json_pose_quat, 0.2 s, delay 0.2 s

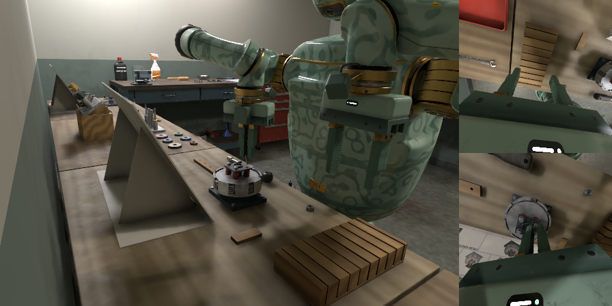R 371 -41 123, 0 2 -100, -51 86 1, 9. L 385 255 178, 1 0 -100, 0 -100 0, 60. Base. Camera 764 516 342, -50 -81 -31, -86 52 2
{"right": {"position": [0.371, -0.041, 0.123], "rotation": [0.001, -0.264, 0.964, 0.007], "gripper": 0.009}, "left": {"position": [0.385, 0.255, 0.178], "rotation": [0.002, 1.000, 0.001, 0.004], "gripper": 0.060}, "base": [0.000, 0.000, 0.000]}

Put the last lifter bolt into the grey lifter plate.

{"right": {"position": [0.372, -0.041, 0.116], "gripper": 0.000}}
